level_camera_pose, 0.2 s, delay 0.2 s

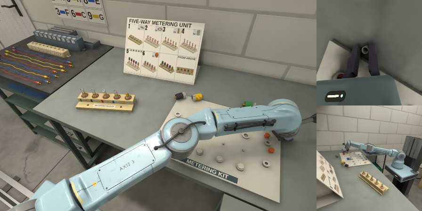R 460 581 390, 55 82 14, 26 0 -97, 19. Base. Camera 599, -4 70 71, 100 5 0
R615645348555582514526500403019 B500500500

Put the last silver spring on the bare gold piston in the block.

R615645348555582514526500403010
